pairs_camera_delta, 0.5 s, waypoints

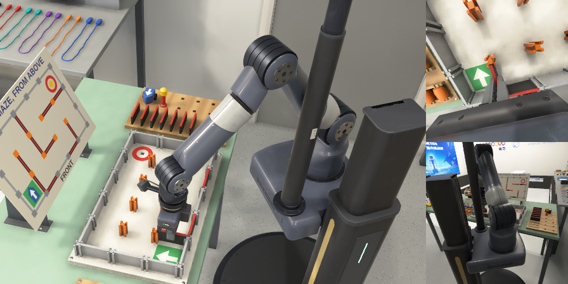R -108 238 1372, -7 73 68, 20 -66 72, 5. Base. Camera 1168, 7 -73 -68

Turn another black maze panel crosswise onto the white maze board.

position x=-1 y=+8 z=+7 grip=-5 | base forward=+0 left=+0 turn_left=+0.0
